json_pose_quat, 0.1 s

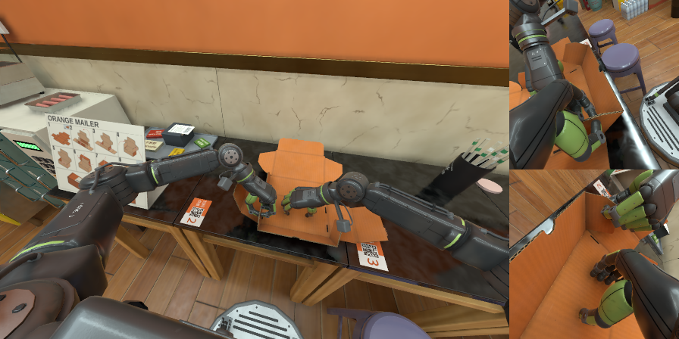R 451 -53 18, 16 2 -99, -1 100 2, 54, tips 13 11 124, 21 80 125, 4 80 125, -12 81 122, -27 83 109. L 384 65 62, -25 -1 -97, -4 100 0, 0, tips 20 -36 106, 20 -50 107, 6 -47 66, -10 -42 56, -22 -41 51. Base. Camera 99 20 549, 70 17 -70, 23 -97 0
{"right": {"position": [0.451, -0.053, 0.018], "rotation": [0.078, -0.003, 0.997, 0.008], "gripper": 0.054, "thumb": [0.013, 0.011, 0.124], "index": [0.021, 0.080, 0.125], "middle": [0.004, 0.080, 0.125], "ring": [-0.012, 0.081, 0.122], "little": [-0.027, 0.083, 0.109]}, "left": {"position": [0.384, 0.065, 0.062], "rotation": [0.125, 0.020, -0.992, 0.004], "gripper": 0.000, "thumb": [0.020, -0.036, 0.106], "index": [0.020, -0.050, 0.107], "middle": [0.006, -0.047, 0.066], "ring": [-0.010, -0.042, 0.056], "little": [-0.022, -0.041, 0.051]}, "base": [0.000, 0.000, 0.000]}

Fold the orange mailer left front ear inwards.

{"right": {"position": [0.448, -0.055, 0.009], "rotation": [0.073, -0.005, 0.997, 0.005], "gripper": 0.038, "thumb": [0.015, 0.020, 0.123], "index": [0.021, 0.076, 0.125], "middle": [0.004, 0.078, 0.125], "ring": [-0.012, 0.080, 0.122]}, "left": {"position": [0.409, 0.066, 0.052], "rotation": [0.082, 0.025, -0.996, -0.001], "thumb": [0.020, -0.056, 0.093], "index": [0.023, -0.034, 0.094], "middle": [0.006, -0.046, 0.064], "ring": [-0.010, -0.044, 0.056], "little": [-0.021, -0.041, 0.051]}}
